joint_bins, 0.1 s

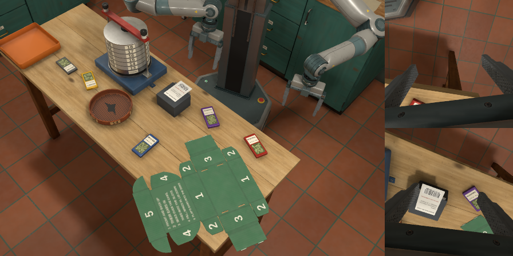R joints 69 19 -88 123 61 -101 106, 465 -21 201, 18 -4 -98, 10 100 -2, 116. L joints 20 63 -32 112 63 -90 34, 463 450 115, 0 0 -100, 0 100 0, 128. Torso joints 859. Base. Camera 1660 449 1420, -55 -23 -80, -42 91 2

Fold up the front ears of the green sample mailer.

149 120 113 131 126 125 154 220 128 128 128 128 128 128 128 255 128 128 128 128
